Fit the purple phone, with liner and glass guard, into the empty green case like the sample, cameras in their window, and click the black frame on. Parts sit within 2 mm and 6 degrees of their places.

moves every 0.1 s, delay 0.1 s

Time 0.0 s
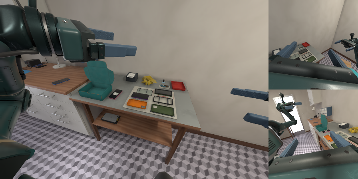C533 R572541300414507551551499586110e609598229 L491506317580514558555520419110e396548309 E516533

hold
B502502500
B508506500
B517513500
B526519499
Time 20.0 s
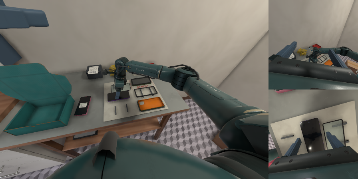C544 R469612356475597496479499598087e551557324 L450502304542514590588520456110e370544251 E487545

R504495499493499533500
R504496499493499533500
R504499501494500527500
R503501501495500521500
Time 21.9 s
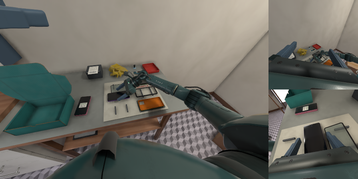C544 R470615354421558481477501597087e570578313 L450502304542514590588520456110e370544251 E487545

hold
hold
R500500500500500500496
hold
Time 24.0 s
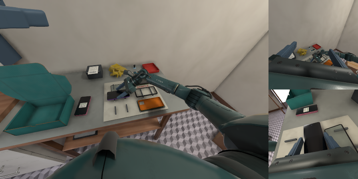C544 R470612354421559481478501597071e571577314 L450502304542514590588520456110e370544251 E487545

hold
R508494498
R517489495501500500500
R532488491
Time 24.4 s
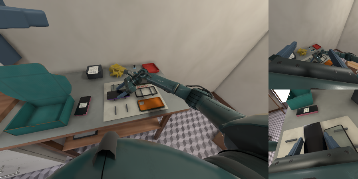C544 R472611354421558481478501597071e572577314 L450502304542514590588520456110e371544250 E487545

R544491488501499500500
R550494486501499500500
R551496486502500500500
R551499485
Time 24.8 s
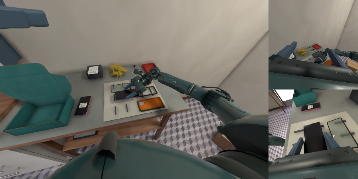C544 R488607349421559482477499597071e588575308 L450502304542514590588520456110e370544250 E487545

R551500486501500500500
R551503486501499500500e538485474
R549505487502499500500
R540507489
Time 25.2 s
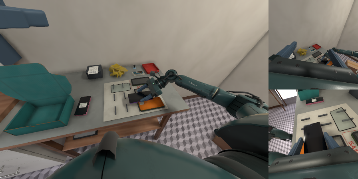C544 R507607344421559484478497597071e606570297 L450502304542514590588520456110e370544250 E487545

R529508492
R518509495500500499500
R510507498
R503504499500500500500
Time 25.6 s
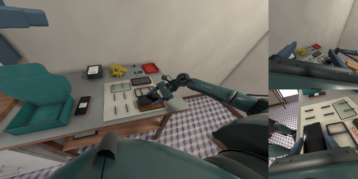C544 R524611339421560484477496597071e614566290 L450502304542514590588520456110e370544251 E487545

hold
R500500501
hold
R500500500
hold
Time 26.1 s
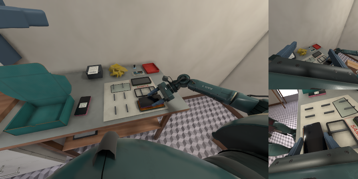C544 R525612339421560484477496597071e614566289 L450502304542514590588520456110e370544251 E487545

hold
R500501500
R500503499
R501505499
R501505499
R501503499
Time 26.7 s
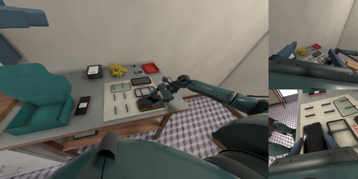C544 R525613339421560484477496597071e614567289 L450502304542514590588520456110e370544251 E487545

R500502500
R500502500
hold
R499500499
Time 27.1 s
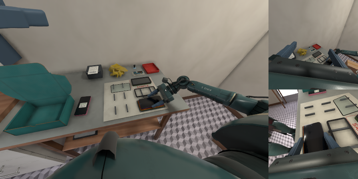C544 R525615339421560484477496597071e614567289 L450502304542514590588520456110e370544251 E487545

R499500498
R499500498
hold
R500500500499500500500
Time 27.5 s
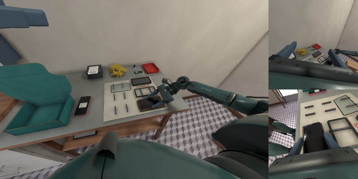C544 R525615338421560484477496597071e614567289 L450502304542514590588520456110e370544251 E487545

R500501500498500500500
R500501500497500501500
R500501501
R500502501498501501500
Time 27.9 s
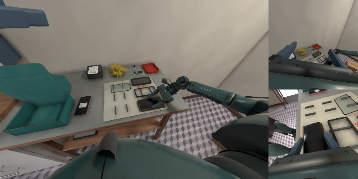C544 R525616338421559483477498597071e614568289 L450502304542514590588520456110e370544251 E487545

R500502501498500500511
R501501500499500500500
hold
hold
